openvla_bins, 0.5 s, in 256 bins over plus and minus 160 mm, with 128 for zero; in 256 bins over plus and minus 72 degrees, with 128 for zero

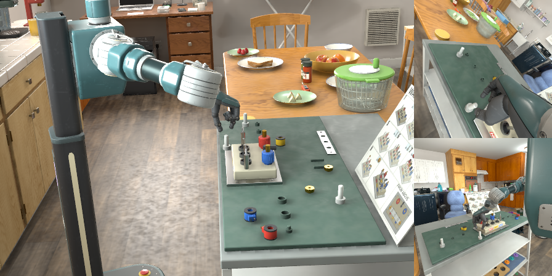R 62 -38 1890, 6 93 37, 87 -23 44, 14, tips 15 26 124, 15 67 126, 6 43 74, -10 40 66, -21 39 60. Base. Camera 1548, -5 -93 -36

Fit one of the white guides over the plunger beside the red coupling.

129 146 134 128 128 129 37 128 128 128 128 128 128 128 128 128 128 128 128 128 128 128 128 128 128
